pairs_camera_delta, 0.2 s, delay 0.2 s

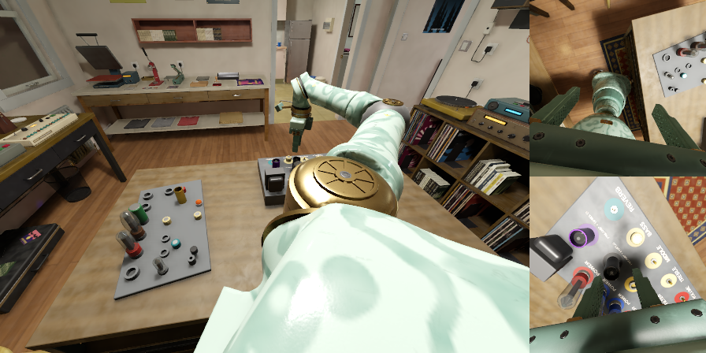R 123 -119 748, 0 77 63, 33 -60 73, 44. L -346 120 124, 0 78 63, 31 -60 74, 110. Base. Head -72 39. Camera 547, 0 -78 -62

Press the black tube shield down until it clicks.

R: position x=+4 y=+27 z=+2 rotation rx=-0.6 ry=+0.0 rz=-0.1 | L: position x=+0 y=+0 z=+1 | base forward=+0 left=+0 turn_left=+0.0
